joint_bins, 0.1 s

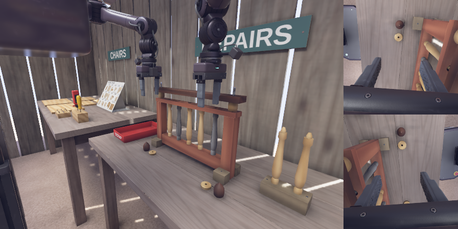R joints 105 53 -115 113 -74 3 62, 433 -236 310, 0 0 -100, -100 7 0, 66. L joints 103 29 -113 104 -72 7 70, 457 104 310, 1 0 -100, 100 -7 0, 66. Torso joints 828. Base. Camera -38 -539 406, 68 69 -25, 71 -71 0

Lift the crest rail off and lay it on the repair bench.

140 122 123 123 127 139 127 152 136 126 127 122 126 138 124 152 127 128 128 128
